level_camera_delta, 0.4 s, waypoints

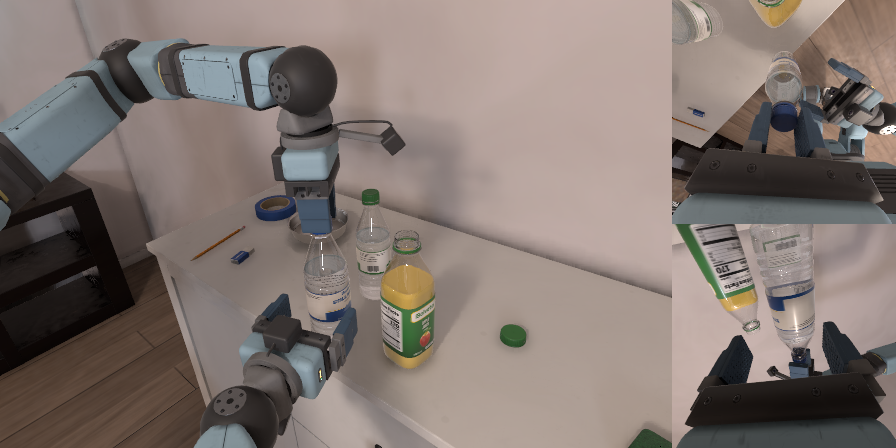R -60 378 452, 40 0 92, -92 0 40, 87. L -46 266 522, 0 100 0, -14 0 -99, 31. Camera 538, -4 47 88, 100 9 0

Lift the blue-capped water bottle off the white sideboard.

R499499500500500500496 L494499451499533500496
